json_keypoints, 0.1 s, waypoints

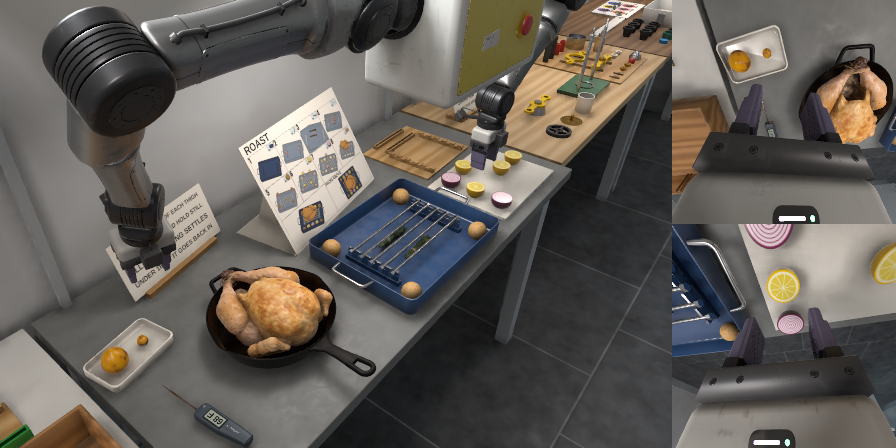R 80 -372 134, 0 0 -100, 2 -100 0, 56. L 266 533 230, 30 -6 -95, -22 -98 -1, 50. Base. Camera -490 858 875, 54 -60 -60, -74 -67 0
{"right": {"points": [79.3, -371.4, 254.5, 78.8, -333.7, 134.4, 80.3, -409.5, 134.5]}, "left": {"points": [229.6, 540.8, 343.7, 258.4, 499.2, 229.5, 273.7, 567.3, 229.8]}, "base": [0.0, 0.0, 0.000]}

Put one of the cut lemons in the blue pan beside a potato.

{"right": {"points": [79.3, -371.3, 254.5, 78.8, -326.6, 134.5, 80.5, -416.3, 134.5]}, "left": {"points": [229.9, 540.1, 343.6, 258.7, 498.6, 229.3, 274.0, 566.7, 229.7]}}
